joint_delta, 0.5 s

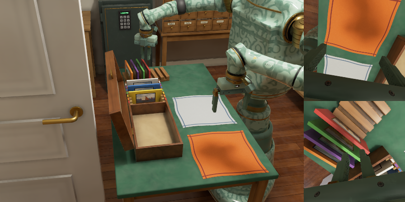R joints 67 56 -65 95 111 -109 19, 489 -338 972, 3 3 -100, -77 63 0, 22. L joints 78 65 -77 127 121 -112 -3, 368 274 1018, -1 -1 -100, 98 -18 -1, 110. Torso joints 377. Base. Camera 965 1039 1657, -29 -78 -55, -94 35 0

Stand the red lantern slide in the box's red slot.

R456559560458518493075500 B500500500
